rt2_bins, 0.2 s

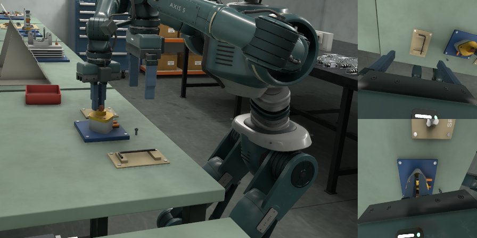R 452 -48 66, 0 0 -100, -97 -24 0, 8. L 416 215 180, 0 0 -100, 0 -100 0, 110. Base. Camera 735 1183 417, -38 -88 -29, -92 38 7

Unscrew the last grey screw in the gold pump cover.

0 128 128 128 129 127 213 255 128 128 128 128 128 128 0 128 128 128
